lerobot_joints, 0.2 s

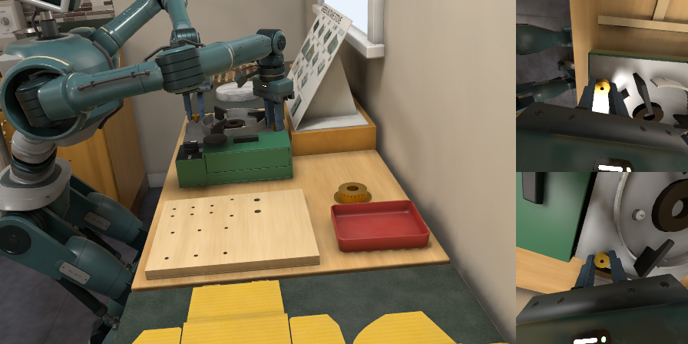R joints 101 18 -99 69 -78 89 -160, 551 -85 87, 0 0 -100, -51 86 0, 26. L joints 125 25 -117 120 -65 67 159, 346 70 87, -1 0 -100, 97 -22 -1, 24. Torso joints 253. Base. Camera 407 -1280 506, 7 91 -41, 99 -11 -8
{"right_j1.pos": 100.7, "right_j2.pos": 17.7, "right_j3.pos": -99.0, "right_j4.pos": 69.4, "right_j5.pos": -78.5, "right_j6.pos": 88.5, "right_j7.pos": -159.7, "right_grip.pos": 23, "left_j1.pos": 124.6, "left_j2.pos": 25.0, "left_j3.pos": -116.7, "left_j4.pos": 119.5, "left_j5.pos": -65.5, "left_j6.pos": 67.4, "left_j7.pos": 159.0, "left_grip.pos": 22, "t1.pos": 252.6, "forward.pos": 0.0, "left.pos": 0.0, "turn_left.pos": 0.0}

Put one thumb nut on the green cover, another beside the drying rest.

{"right_j1.pos": 100.9, "right_j2.pos": 17.7, "right_j3.pos": -98.9, "right_j4.pos": 69.3, "right_j5.pos": -78.3, "right_j6.pos": 88.7, "right_j7.pos": -159.7, "right_grip.pos": 0, "left_j1.pos": 124.8, "left_j2.pos": 25.1, "left_j3.pos": -116.5, "left_j4.pos": 119.5, "left_j5.pos": -65.3, "left_j6.pos": 67.6, "left_j7.pos": 158.8, "left_grip.pos": 0, "t1.pos": 252.6, "forward.pos": 0.1, "left.pos": 0.0, "turn_left.pos": 0.0}
